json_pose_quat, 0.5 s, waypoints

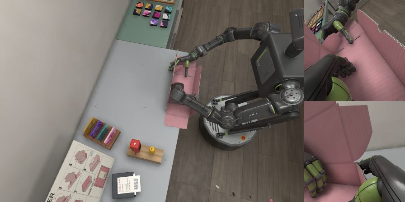R 548 -101 881, 37 81 -45, 89 -16 43, 96, tips 25 -8 124, 21 103 125, 4 103 125, -13 104 122, -28 102 103. L 554 58 867, 0 -1 -100, 16 99 -1, 68, tips 13 -5 124, 20 -88 125, 3 -88 125, -12 -89 121, -28 -91 109. Base. Camera 717 649 2025, 1 -43 -90, -100 1 -1
{"right": {"position": [0.548, -0.101, 0.881], "rotation": [0.165, -0.579, -0.625, -0.496], "gripper": 0.096, "thumb": [0.025, -0.008, 0.124], "index": [0.021, 0.103, 0.125], "middle": [0.004, 0.103, 0.125], "ring": [-0.013, 0.104, 0.122], "little": [-0.028, 0.102, 0.103]}, "left": {"position": [0.554, 0.058, 0.867], "rotation": [0.002, 0.083, 0.997, -0.003], "gripper": 0.068, "thumb": [0.013, -0.005, 0.124], "index": [0.020, -0.088, 0.125], "middle": [0.003, -0.088, 0.125], "ring": [-0.012, -0.089, 0.121], "little": [-0.028, -0.091, 0.109]}, "base": [0.000, 0.000, 0.000]}

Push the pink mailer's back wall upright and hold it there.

{"right": {"position": [0.549, -0.099, 0.871], "rotation": [0.157, -0.580, -0.629, -0.493], "thumb": [-0.001, -0.011, 0.120], "index": [0.022, 0.101, 0.126]}, "left": {"position": [0.541, 0.107, 0.892], "rotation": [-0.021, -0.053, 0.997, -0.042], "gripper": 0.050, "thumb": [0.015, -0.011, 0.124], "index": [0.021, -0.082, 0.125], "middle": [0.004, -0.083, 0.126], "ring": [-0.012, -0.084, 0.121], "little": [-0.028, -0.084, 0.109]}}
